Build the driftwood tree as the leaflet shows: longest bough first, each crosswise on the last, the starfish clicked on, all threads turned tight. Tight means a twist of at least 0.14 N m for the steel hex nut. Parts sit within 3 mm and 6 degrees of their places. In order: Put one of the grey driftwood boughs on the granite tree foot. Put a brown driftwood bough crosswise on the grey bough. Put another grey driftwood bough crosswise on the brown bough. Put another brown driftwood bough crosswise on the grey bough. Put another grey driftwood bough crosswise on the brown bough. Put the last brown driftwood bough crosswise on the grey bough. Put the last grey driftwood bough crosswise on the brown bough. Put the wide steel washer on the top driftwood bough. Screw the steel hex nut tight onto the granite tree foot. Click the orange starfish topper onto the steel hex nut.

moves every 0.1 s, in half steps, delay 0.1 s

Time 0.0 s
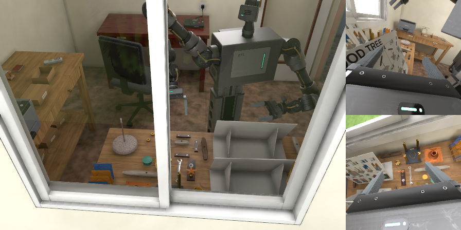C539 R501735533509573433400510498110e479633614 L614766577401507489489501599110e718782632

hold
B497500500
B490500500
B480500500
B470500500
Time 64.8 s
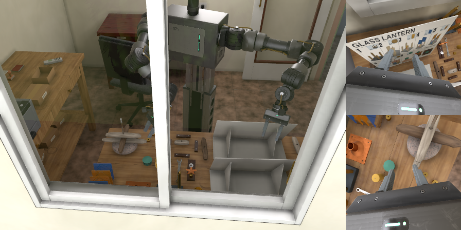C539 R465795563456586473448500586048e455692591 L614751509474586456414500551052e670680587

R562514489496458503500e517526502
R566520494496458503500e516534504
R573524495497460501500e514544507
R573528497497460501497e512552511
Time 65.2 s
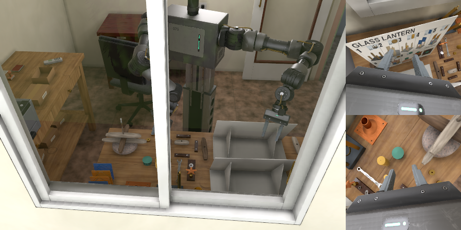C539 R478799562464585461426500568045e459698592 L614751509474586456414500551052e670680587

R577532499496460500500e511558514
R574534500495460502500e507560517
R572534501497460501500e500558518
R566532503497458501500e493552519
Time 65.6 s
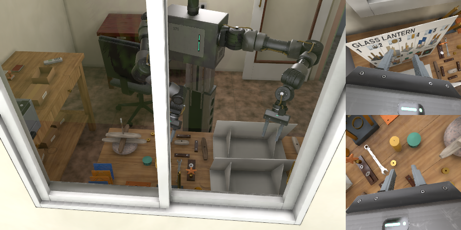C539 R493805561475583451411500545042e461710595 L614751509474586456414500551052e670680587

R564530502497460501500e491546518
R557526502496464500497e491540518
R546522503497472501500e490532515
R528514503497482501500e490522511
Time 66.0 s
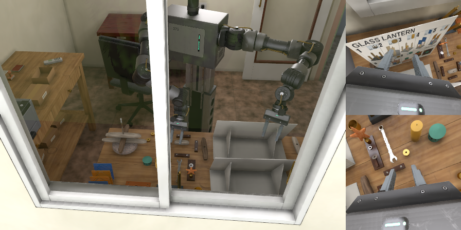C539 R505810562487582445402500522039e460718599 L614751509474586456414500551052e670680587

R512506502498490499500
hold
hold
R500500500
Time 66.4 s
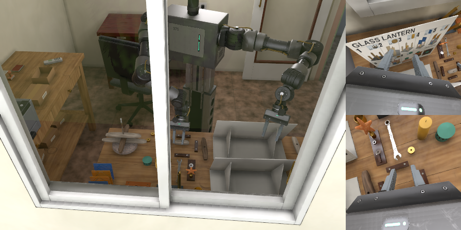C539 R506811562490582443402500518039e459719599 L614751509474586456414500551052e670680587

hold
hold
R500500500 B496500505
B486500519
L503498504 B472499537
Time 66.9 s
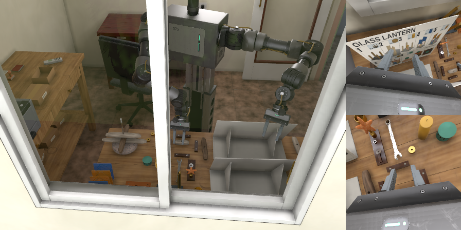C539 R509812562491582444401500516039e461719600 L617751512475586456413500549052e672680592

L509496512 B461498552
R512492512 B458498555
B463498548
R497500500 B474499533
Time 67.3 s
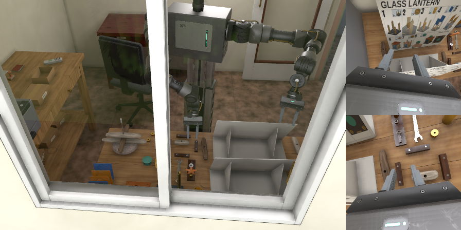C539 R534810577499581442400500501039e479719605 L649750544481585451406499535052e689680629

B488500515
R486508486 L483504479
hold
hold
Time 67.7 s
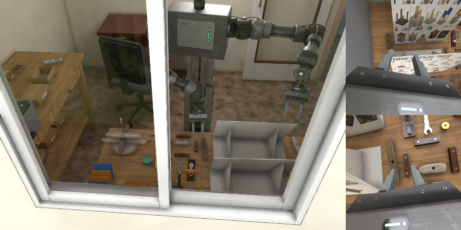C539 R535812577501582443400500499039e481719606 L650751547483586452406500533052e691680635

hold
L506496512
hold
hold
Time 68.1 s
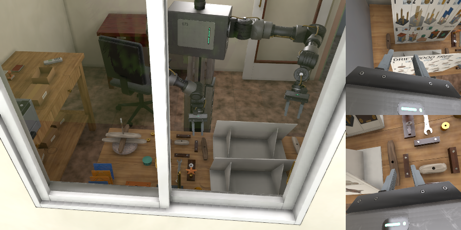C539 R536811579501582442400500498039e482719606 L652751549483586451406500533052e691680635

hold
hold
hold
R519508502e510518510
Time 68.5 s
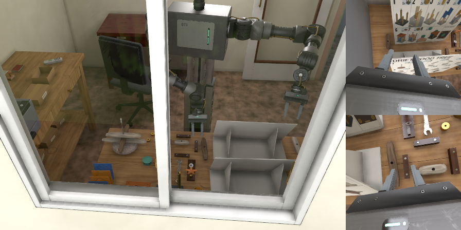C539 R536811578501582443400500499039e482719606 L651751548483586452406500533052e691680635

R536522500e521534519
R547532499e532544528
R548534497500502500500e533542529
R536534500e524538527
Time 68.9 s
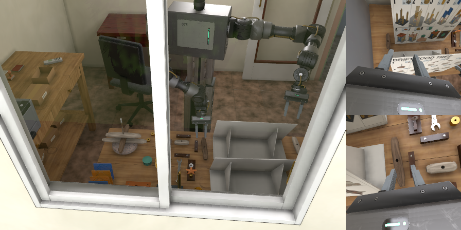C539 R544817578500582443400500499039e487727611 L651751548483586451406500533052e691680635

R519532502e508534522
R504532501e495530519
R500532500e492528519
R497532500e495524516
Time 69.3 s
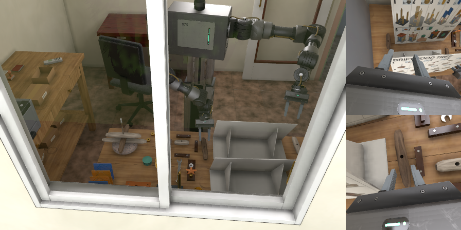C539 R546822578500582443400500499039e488732614 L652751548483586451406500533052e691680635

R499528502e497520513
R500518500
R500506500
hold
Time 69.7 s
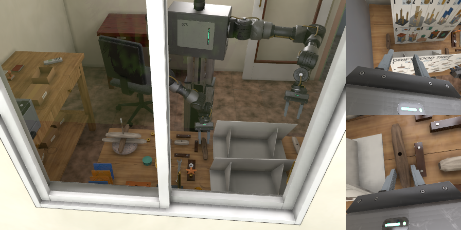C539 R546827578500582443400500499039e488736617 L652751548483586451406500533052e691680635

R499500502500500500460
hold
hold
hold
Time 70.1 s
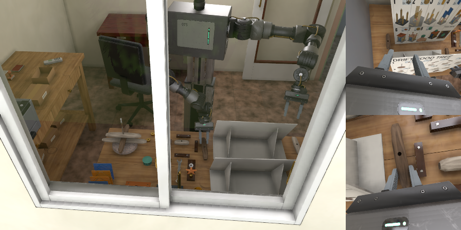C539 R546827578500582443400500499029e488736617 L651751548483586451406500533052e691680635

hold
hold
R497474500e476504499 L521504519500494500500
R492448501e458502495 L543510539500488500500
R474432500e443498491 L568516562500480500500
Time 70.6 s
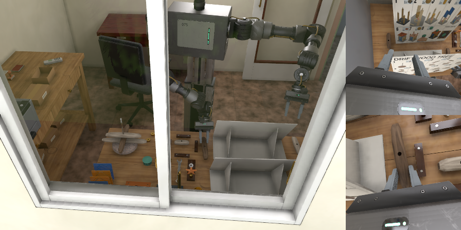C539 R546823578500582443400500499029e484736616 L655752551485586451404500529052e692680640

R460428499 L581520575500476500500
R434428496 L589528581500472500500
R412428492500502500500 L587534577500472500500
R398432490 L575554570500476500500e500504574
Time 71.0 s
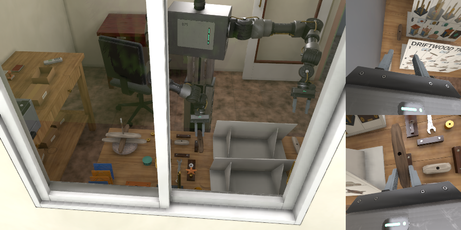C539 R537810578500582443400500499029e474735615 L670756564492586449401500514052e694679653

R395434491500504500500 L562574560500482500500e499512553
R395436494e418482501 L542596544498490499500e498518522
R394436495e421458491 L528610530e500520490
R393438497499502502500e421428478 L514618518e501526463
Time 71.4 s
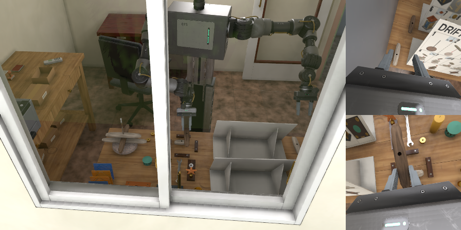C539 R516797577500582442400501501029e455733616 L681772575498586448400500504052e694680664

R392440498e417402473 L507618511500500500500e499518433
R389444501502504501500e416386474 L503620510e498506393
R388446506e413378484 L504616511e486504354
R384448510e406382502 L504610511e472520340
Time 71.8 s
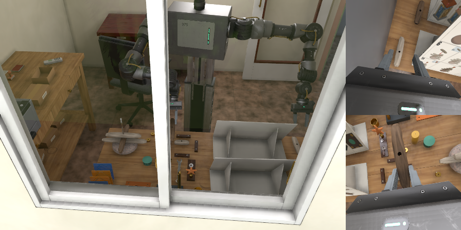C539 R493784577499581442400500502029e434710611 L684798577498586448400500503052e693684644

R385450513502502501500e398406529 L499600507e461546359
R384452518e387434556 L496582505e463558399
R384454520500502500500 L495564503e470554438
R386454522500504500500e383472596 L496534502e488534473
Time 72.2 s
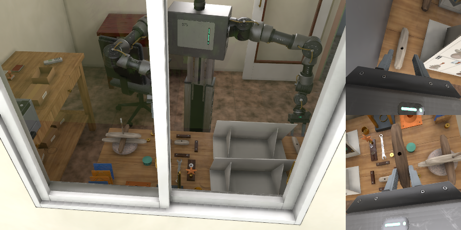C539 R471775580498582442400500503029e413696620 L684815578498586449400500504052e686693622

R384454520e389476608
R385460519e398480618
R389466517500502500500e410480620
R402482514e430488611
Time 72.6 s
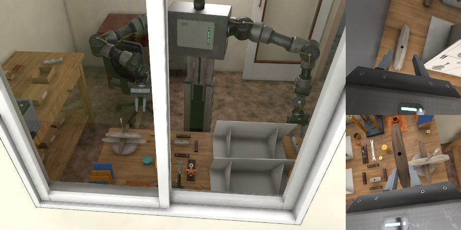C539 R451767584497582443400500505029e397692637 L684817579498586448400500504052e685695621

R414498511e446498600
R430512508e464506581
R445516505e474506561
R468512502
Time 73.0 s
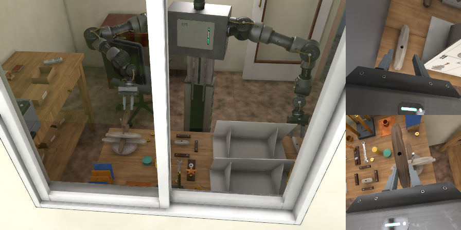C539 R434768586497582443400500506029e385692659 L683817579498586448400500504052e685695622

hold
hold
hold
hold
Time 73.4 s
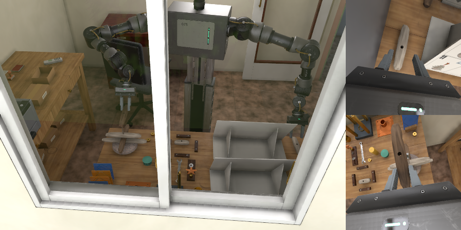C539 R432768586497582443400500506029e384692661 L683817579498586448400500504052e685695621

hold
R496500499
R491502498
R490502497
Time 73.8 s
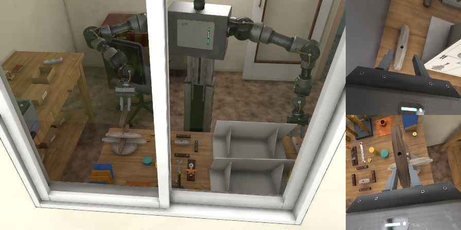C539 R432768586497582443400500506029e384692661 L683817579498586448400500504052e685695621

R490502497
R490502497
R488502498
R490502497
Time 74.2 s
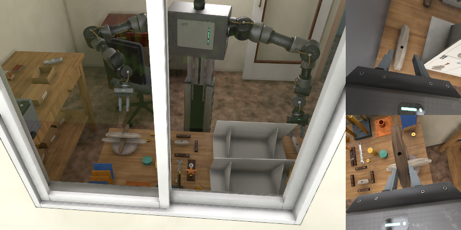C539 R429769585497582443400500506029e384692663 L683817579498586448400500504052e685695621

R490502497
R490504497
R491506498
R496508499
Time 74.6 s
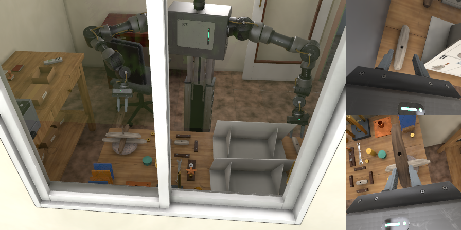C539 R427770585497582443400500506029e384692664 L683817579498586448400500504052e685695621

R497510500
R499512502
R500510500
R500506500
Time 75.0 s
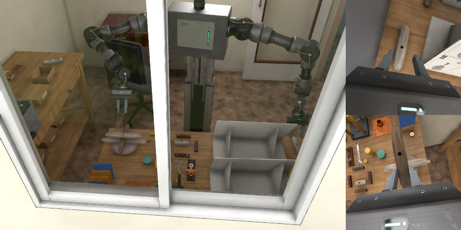C539 R427772585497582443400500506029e384694664 L683817579498586448400500504052e685695621

hold
hold
hold
R500528500
R500558500
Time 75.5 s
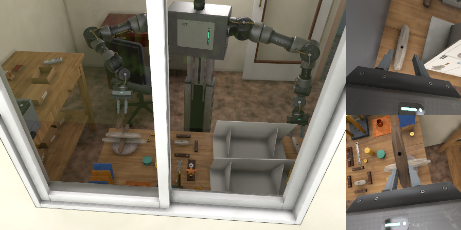C539 R427772585497582443400500506029e384695664 L683817579498586448400500504052e685695621

R500584500
R500592500
R502594501e514548496
R502582501
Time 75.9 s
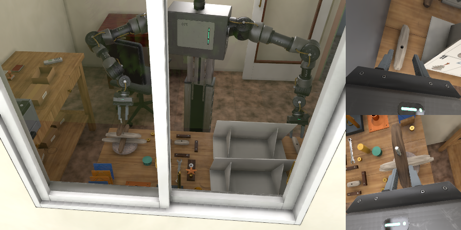C539 R427789584496582443400500506029e386704664 L683817579498586448400500504052e685695621

R502558501
R502538501
R500518500
hold
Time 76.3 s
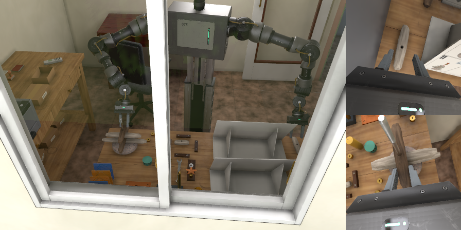C539 R427800585496582443400500506029e388709663 L683817579498586448400500504052e685695622

hold
R500500500500500500523 L504516501500502500497
L510530500
L510538500500502500497e486538489
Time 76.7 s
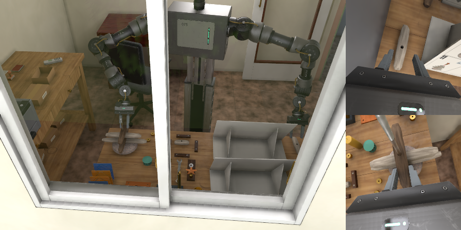C539 R427800585497582443400500506029e388709663 L684819579497586448400500504049e684698620

L506538499e488538496
L504534501e490536497
L500530500e490530497
L502518501
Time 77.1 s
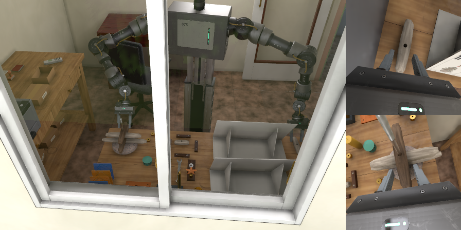C539 R427800584497582443400500506052e388710663 L685826578497586448400499505048e682705619

hold
hold
L500500500500500500460
L500500500500500500460
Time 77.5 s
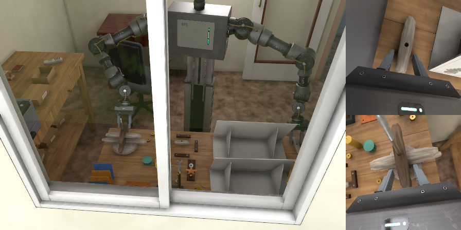C539 R427800584497582443400500506052e388709663 L685828578497586448400500505048e681706619

L500500500500500500460
L499498502500500500460
hold
hold
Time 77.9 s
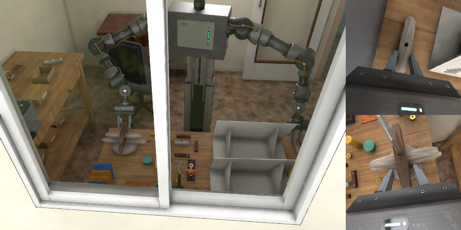C539 R427800584497582443400500506052e388709663 L685828579497586448400500505030e681706619

hold
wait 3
R500482516 L500476500
R501464531 L500448500e528448532
R499450556500494500500 L499424502e537426550
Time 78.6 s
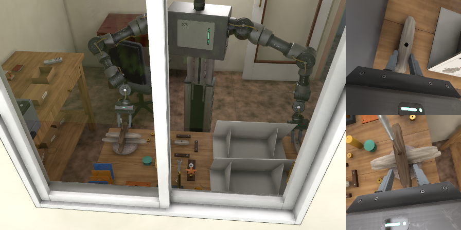C539 R427797587496582443400500506052e387707665 L685823578497586448400500505030e684701621

R496448576501488498497 L499412504
R492454593503482500500 L499396504
R491466598503478500500 L499388504
R491472598503478500496 L499384507
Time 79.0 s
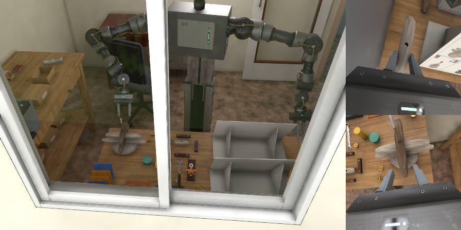C539 R426788604502583444400500495049e381699681 L685804579498586448400500505030e690684633

R492474593503478500497 L499382507
R494478575503482500500 L499382507
R496486553503488500500 L497384508e502424578
R498494529501494498500 L490384503e496428576
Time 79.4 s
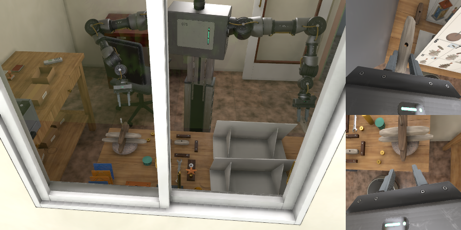C539 R425784618509583446401500484046e380694694 L685783581498586448400500505030e693671644

R500498510 L480388499e492436565
L459396493500504500500
L439404487500508500500
L417428480502518501500
